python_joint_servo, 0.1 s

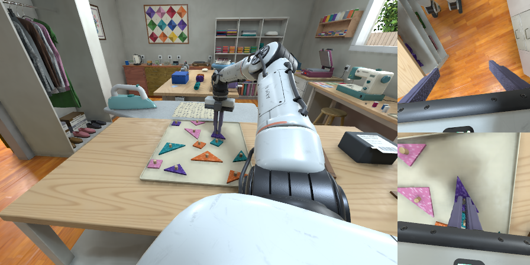R joints -13 116 -34 54 -39 73 38, 274 -755 32, 1 1 -100, -100 -4 -1, 8. L joints 146 8 -140 44 151 -111 21, 492 182 362, 0 0 -100, 0 100 0, 128. Torso joints 401. Base. Head -68 30. Camera 104 -84 418, 32 -80 -50, -93 -37 0
right.servo_j([-0.230, 2.017, -0.591, 0.935, -0.673, 1.270, 0.660])
right.gripper.move(0.008)
left.servo_j([2.557, 0.145, -2.435, 0.764, 2.638, -1.937, 0.375])
left.gripper.move(0.128)
torso.move(0.401)
base.move(0.000, 0.000, 0.000)
head.move(-1.187, 0.523)

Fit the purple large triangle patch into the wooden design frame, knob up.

right.servo_j([-0.205, 2.051, -0.614, 0.924, -0.660, 1.311, 0.690])
right.gripper.move(0.007)
